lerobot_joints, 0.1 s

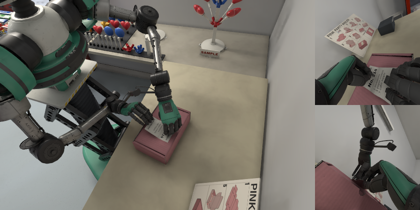R joints 15 20 -78 96 -88 -92 96, 393 -33 103, 88 -28 -38, 39 -2 92, 0, tips 14 39 124, 21 52 123, 4 54 123, -12 53 121, -27 54 109. L joints 66 31 -88 95 56 -35 18, 477 -58 86, 4 -16 -99, -58 80 -16, 0, tips 15 -47 122, 23 -52 126, 5 -50 124, -13 -49 121, -28 -53 109. Torso joints 310. Base. Camera 642 -407 773, -29 54 -79, 93 34 -11
{"right_j1.pos": 15.2, "right_j2.pos": 20.3, "right_j3.pos": -78.4, "right_j4.pos": 95.9, "right_j5.pos": -88.5, "right_j6.pos": -92.3, "right_j7.pos": 95.5, "right_grip.pos": 0, "right_thumb_x.pos": 14.3, "right_thumb_y.pos": 38.8, "right_thumb_z.pos": 124.4, "right_index_x.pos": 21.0, "right_index_y.pos": 51.8, "right_index_z.pos": 123.1, "right_middle_x.pos": 4.3, "right_middle_y.pos": 54.4, "right_middle_z.pos": 123.5, "right_ring_x.pos": -11.8, "right_ring_y.pos": 52.7, "right_ring_z.pos": 121.5, "right_little_x.pos": -27.4, "right_little_y.pos": 53.8, "right_little_z.pos": 109.5, "left_j1.pos": 66.2, "left_j2.pos": 31.0, "left_j3.pos": -88.0, "left_j4.pos": 94.7, "left_j5.pos": 56.1, "left_j6.pos": -34.6, "left_j7.pos": 17.5, "left_grip.pos": 0, "left_thumb_x.pos": 14.6, "left_thumb_y.pos": -46.6, "left_thumb_z.pos": 122.5, "left_index_x.pos": 22.8, "left_index_y.pos": -51.7, "left_index_z.pos": 125.6, "left_middle_x.pos": 4.5, "left_middle_y.pos": -50.3, "left_middle_z.pos": 123.5, "left_ring_x.pos": -12.6, "left_ring_y.pos": -49.2, "left_ring_z.pos": 121.1, "left_little_x.pos": -27.5, "left_little_y.pos": -52.9, "left_little_z.pos": 108.7, "t1.pos": 309.5, "forward.pos": 0.0, "left.pos": 0.0, "turn_left.pos": 0.0}

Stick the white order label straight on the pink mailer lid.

{"right_j1.pos": 15.3, "right_j2.pos": 20.4, "right_j3.pos": -78.4, "right_j4.pos": 96.0, "right_j5.pos": -88.4, "right_j6.pos": -92.3, "right_j7.pos": 95.5, "right_grip.pos": 1, "right_thumb_x.pos": 14.2, "right_thumb_y.pos": 40.1, "right_thumb_z.pos": 124.3, "right_index_x.pos": 20.0, "right_index_y.pos": 54.7, "right_index_z.pos": 123.1, "right_middle_x.pos": 4.3, "right_middle_y.pos": 58.4, "right_middle_z.pos": 123.5, "right_ring_x.pos": -10.8, "right_ring_y.pos": 56.7, "right_ring_z.pos": 121.5, "right_little_x.pos": -27.4, "right_little_y.pos": 56.8, "right_little_z.pos": 109.5, "left_j1.pos": 65.8, "left_j2.pos": 30.6, "left_j3.pos": -88.4, "left_j4.pos": 93.8, "left_j5.pos": 56.4, "left_j6.pos": -34.3, "left_j7.pos": 17.1, "left_grip.pos": 0, "left_thumb_x.pos": 16.2, "left_thumb_y.pos": -59.0, "left_thumb_z.pos": 116.8, "left_index_x.pos": 20.0, "left_index_y.pos": -41.5, "left_index_z.pos": 121.5, "left_middle_x.pos": 4.7, "left_middle_y.pos": -47.9, "left_middle_z.pos": 123.0, "left_ring_x.pos": -12.6, "left_ring_y.pos": -49.1, "left_ring_z.pos": 121.1, "left_little_x.pos": -27.5, "left_little_y.pos": -53.0, "left_little_z.pos": 108.7, "t1.pos": 309.2, "forward.pos": 0.0, "left.pos": 0.0, "turn_left.pos": 0.0}
